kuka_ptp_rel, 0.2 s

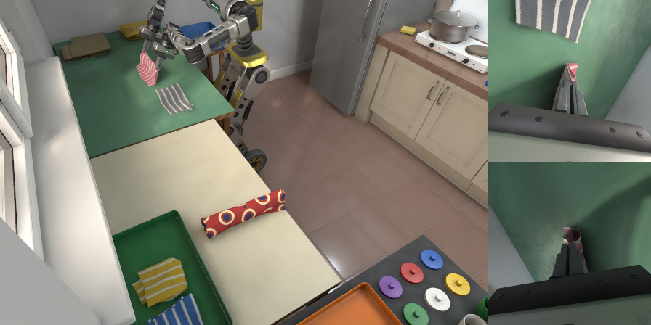R joints 83 66 -100 125 48 -64 -21, 453 -249 88, 53 2 -85, -85 -2 -53, 2. L joints 76 10 -93 103 44 -91 5, 447 -31 84, 53 1 -85, 85 2 53, 3. Torso joints 375. Base. Camera 765 1511 919, -33 -61 -72, -88 48 0

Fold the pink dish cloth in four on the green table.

R: PTP_REL {A1 -3.06, A2 1.61, A3 -1.47, A4 2.77, A5 -6.32, A6 1.03, A7 3.63}
R: GRIP(0.0)
L: PTP_REL {A1 -1.40, A2 -0.34, A3 -2.86, A4 2.07, A5 -3.07, A6 -0.18, A7 3.67}
L: GRIP(5.7)
